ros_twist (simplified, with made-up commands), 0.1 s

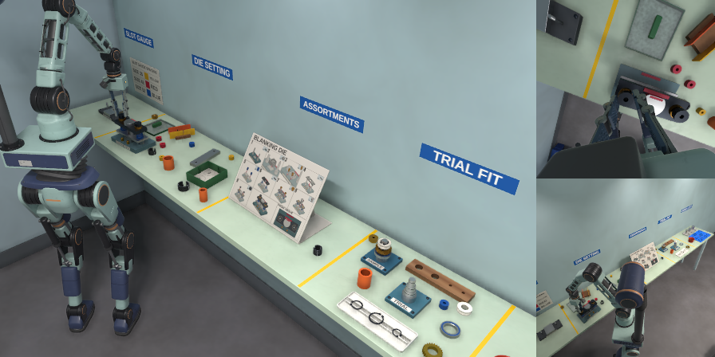R 441 -89 145, 0 0 -100, -4 -100 0, 32. Base. Camera -1578 -991 1089, 84 8 -53, 10 -100 0

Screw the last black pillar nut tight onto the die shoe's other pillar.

twist: {linear: {x: -0.005, y: -0.004, z: -0.005}, angular: {x: 0.00, y: 0.02, z: -2.09}}
gripper: {position: 0.000}
cmd_vel: {linear: {x: 0.000, y: 0.000}, angular: {z: 0.00}}
